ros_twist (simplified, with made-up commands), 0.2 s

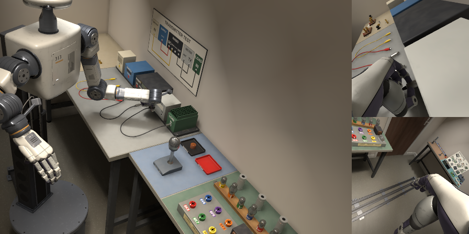R 422 -480 436, 0 0 -100, 100 0 0, 96, tips 15 -12 123, 21 106 124, 4 106 125, -13 107 122, -28 104 102. L 328 539 40, 7 22 -97, 83 -55 -7, 2, tips 17 -34 106, 18 -56 110, 7 -46 62, -11 -43 55, -23 -42 50. Base. Camera 1001 -1083 1270, -24 78 -58, 90 41 17

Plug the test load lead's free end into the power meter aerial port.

right_twist: {linear: {x: 0.000, y: 0.000, z: 0.000}, angular: {x: 0.00, y: 0.00, z: 0.00}}
right_gripper: {position: 0.096}
right_thumb: {thumb_x: 0.000, thumb_y: 0.000, thumb_z: 0.000}
right_index: {index_x: 0.000, index_y: 0.000, index_z: 0.000}
right_middle: {middle_x: 0.000, middle_y: 0.000, middle_z: 0.000}
right_ring: {ring_x: 0.000, ring_y: 0.000, ring_z: 0.000}
right_little: {little_x: 0.000, little_y: 0.000, little_z: 0.000}
left_twist: {linear: {x: 0.017, y: 0.021, z: -0.001}, angular: {x: 0.00, y: 0.00, z: 0.00}}
left_gripper: {position: 0.000}
left_thumb: {thumb_x: 0.007, thumb_y: -0.031, thumb_z: -0.020}
left_index: {index_x: 0.005, index_y: 0.025, index_z: -0.030}
left_middle: {middle_x: 0.000, middle_y: 0.000, middle_z: 0.000}
left_ring: {ring_x: 0.000, ring_y: 0.000, ring_z: 0.000}
left_little: {little_x: 0.000, little_y: 0.000, little_z: 0.000}
cmd_vel: {linear: {x: 0.000, y: 0.000}, angular: {z: 0.00}}
